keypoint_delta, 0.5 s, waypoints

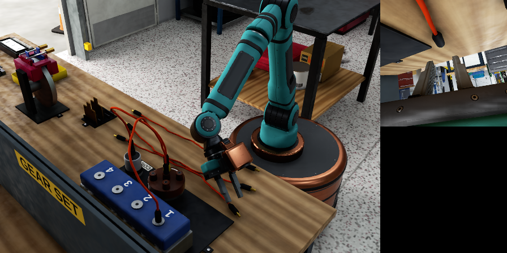R 124 870 869, 36 63 -68, 88 0 47, 31. Camera 929, 0 58 82, 100 1 0

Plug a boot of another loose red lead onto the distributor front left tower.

R497543497505499501504498502
